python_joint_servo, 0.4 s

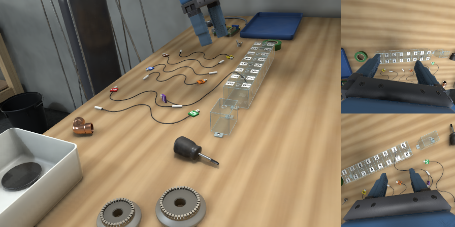R joints -37 6 97 -11 -84 -152, 474 33 143, 37 5 -93, 14 -99 0, 60. L joints 2 15 101 5 -109 -170, 540 210 215, 12 -8 -99, 17 -98 10, 94. Torso joints 807. Base. Camera 948 -501 369, -67 53 -52, 66 74 -10
right.servo_j([-0.652, 0.103, 1.699, -0.187, -1.469, -2.647])
right.gripper.move(0.060)
left.servo_j([0.030, 0.267, 1.757, 0.092, -1.904, -2.963])
left.gripper.move(0.094)
torso.move(0.807)
base.move(0.000, 0.000, 0.000)

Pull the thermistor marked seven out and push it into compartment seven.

finish()
